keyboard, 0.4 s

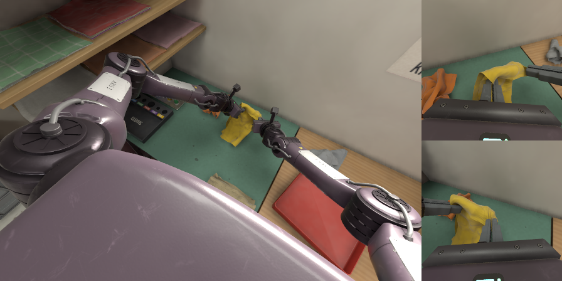R 244 662 505, 5 56 83, 100 1 -7, 3. L 155 661 568, 64 67 38, 52 0 -86, 3. Base. Head 35 59. Camera 834, 0 86 51, 100 0 0

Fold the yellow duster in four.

R> a18 r3 s7 k2 q2 L> a17 r3 s8 k1 e1 j2
